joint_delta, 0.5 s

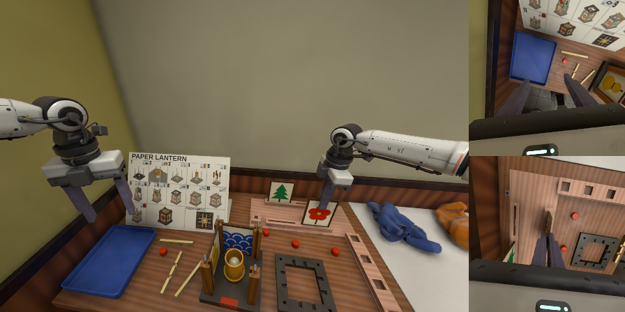R joints 99 65 -105 85 -85 84 -48, 486 -435 932, 0 0 -100, -92 39 0, 4. L joints 119 29 -123 78 -61 80 -140, 541 200 1026, 0 0 -100, 0 -100 0, 80. Torso joints 380. Base. Camera 157 -25 1374, 83 -23 -50, -27 -96 0

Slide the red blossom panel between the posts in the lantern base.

R576521532639522588625501 L499500500500499499500500 T501 B500500500
